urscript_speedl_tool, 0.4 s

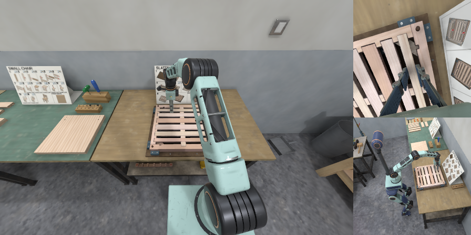R -37 625 635, 1 100 -2, -1 2 100, 25. Base. Head 0 49. Camera 687, 0 75 66, 100 0 0

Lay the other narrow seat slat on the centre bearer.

speedl(in_tool([0.000, -0.003, 0.008, -0.03, 0.00, 0.00]), a=5)
rq_move(225)
set_base([0.000, 0.000, 0.000])
set_head([0.00, 0.00])
